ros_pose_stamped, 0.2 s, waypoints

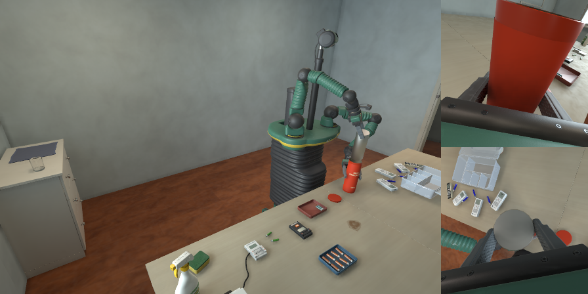R 436 -25 443, 25 41 -88, 49 -84 -25, 70. L 430 0 120, 62 -72 -32, -76 -65 0, 78. Base. Camera 1155 -1490 981, -78 48 -41, 53 85 -2
right_pose: {position: {x: 0.4360, y: -0.0251, z: 0.4430}, orientation: {x: -0.942, y: -0.226, z: -0.174, w: 0.174}}
right_gripper: {position: 0.0702}
left_pose: {position: {x: 0.4299, y: -0.0001, z: 0.1198}, orientation: {x: 0.738, y: -0.337, z: 0.532, w: 0.244}}
left_gripper: {position: 0.0780}
base: {forward: 0.0000, left: 0.0000, turn_left: 0.000}

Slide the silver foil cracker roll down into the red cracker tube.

right_pose: {position: {x: 0.4341, y: -0.0241, z: 0.4326}, orientation: {x: -0.942, y: -0.227, z: -0.175, w: 0.175}}
right_gripper: {position: 0.0676}
left_pose: {position: {x: 0.4301, y: -0.0003, z: 0.1195}, orientation: {x: 0.738, y: -0.337, z: 0.532, w: 0.244}}
left_gripper: {position: 0.0755}
